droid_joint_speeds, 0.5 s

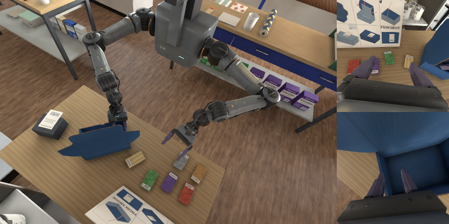R joints 83 20 -87 83 -64 -13 -79, 599 2 98, 31 32 -90, 73 -68 1, 46. L joints 59 77 -62 122 -38 -27 -79, 574 306 200, 79 -22 -57, -26 -96 0, 94. Torso joints 355. Base. Camera 853 360 944, -51 -20 -84, -53 84 12

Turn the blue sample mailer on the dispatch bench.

[-0.08, 0.01, -0.05, -0.05, 0.11, 0.09, -0.26, 0.51, 0.00, 0.02, 0.00, 0.01, 0.00, 0.00, 0.00, 0.00, -0.001, 0.000, 0.000, 0.000]
